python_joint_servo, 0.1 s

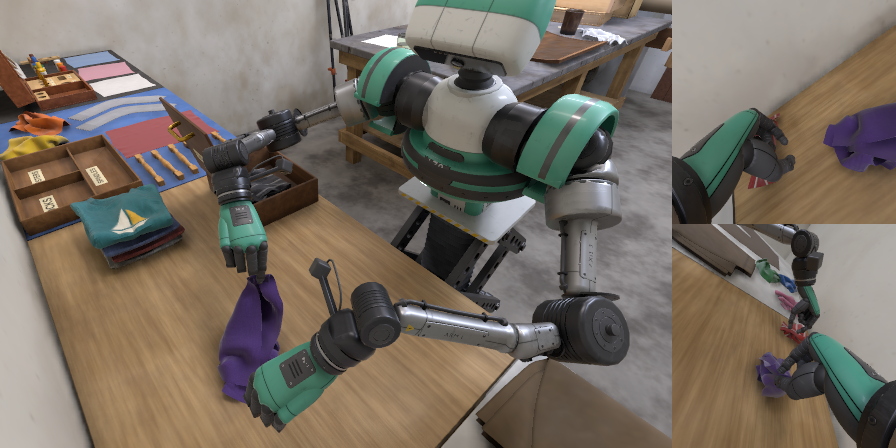R joints 66 42 -50 99 87 -65 -28, 541 -69 133, 11 15 -98, 32 93 18, 0, tips 15 38 124, 16 53 125, 6 45 62, -11 43 55, -23 42 51. L joints 57 34 -41 92 44 -65 30, 641 123 95, 10 -21 -97, -97 18 -14, 8, tips 15 -32 123, 16 -65 125, 6 -43 73, -10 -40 65, -21 -39 59. Torso joints 223. Base. Camera 749 384 641, -51 -59 -63, -75 66 0
right.servo_j([1.157, 0.741, -0.878, 1.729, 1.515, -1.136, -0.494])
right.gripper.move(0.000)
right.move_thumb(0.015, 0.038, 0.124)
right.move_index(0.016, 0.053, 0.125)
right.move_middle(0.006, 0.045, 0.062)
right.move_ring(-0.011, 0.043, 0.055)
right.move_little(-0.023, 0.042, 0.051)
left.servo_j([1.002, 0.593, -0.719, 1.608, 0.769, -1.138, 0.522])
left.gripper.move(0.008)
left.move_thumb(0.015, -0.032, 0.123)
left.move_index(0.016, -0.065, 0.125)
left.move_middle(0.006, -0.043, 0.073)
left.move_ring(-0.010, -0.040, 0.065)
left.move_little(-0.021, -0.039, 0.059)
torso.move(0.223)
base.move(0.000, 0.000, 0.000)

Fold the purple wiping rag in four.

right.move_thumb(0.018, 0.059, 0.116)
right.move_index(0.021, 0.033, 0.116)
right.move_ring(-0.010, 0.043, 0.056)
right.move_little(-0.022, 0.042, 0.051)
left.servo_j([1.001, 0.592, -0.719, 1.610, 0.765, -1.137, 0.524])
left.gripper.move(0.015)
left.move_thumb(0.015, -0.026, 0.124)
left.move_index(0.015, -0.069, 0.125)
left.move_middle(0.006, -0.044, 0.074)
